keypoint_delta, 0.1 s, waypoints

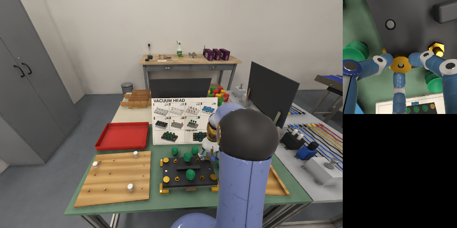R 196 599 433, 1 100 1, -74 0 67, 22, tips 0 -19 146, 19 11 145, -15 8 146. Base. Head -3 36. Camera 665, 0 58 81, 100 0 0

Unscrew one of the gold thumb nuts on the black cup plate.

R497498499497501528503501473t500512495i488489493m519495490 B499501500
